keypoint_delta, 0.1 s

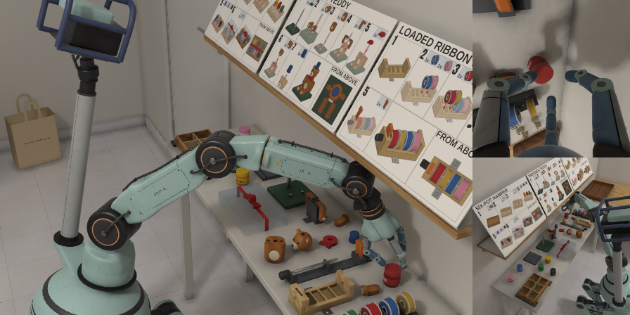R 402 983 1244, 45 89 -4, 88 -44 -18, 52, tips 0 -34 147, 30 17 147, -29 17 147. Base. Camera 1065, 0 48 87, 100 0 0

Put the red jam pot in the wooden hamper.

R509514504480502496483512490t500500500i500500500m500500500
